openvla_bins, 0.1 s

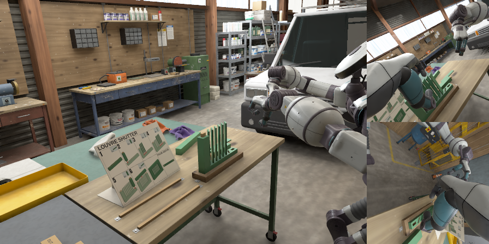R 466 -55 1544, -43 85 29, -5 30 -95, 29, tips 24 24 133, 24 92 135, 9 55 92. L 343 -15 1276, -11 70 71, 33 70 -63, 29, tips 24 -24 133, 24 -92 135, 9 -54 92. Base. Camera 708, -6 -95 -30

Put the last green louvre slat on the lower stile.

124 131 136 128 143 126 62 128 128 128 128 128 128 128 128 128 128 128 128 128 128 128 63 128 128 128 128 128 128 128 128 128 128 128 128
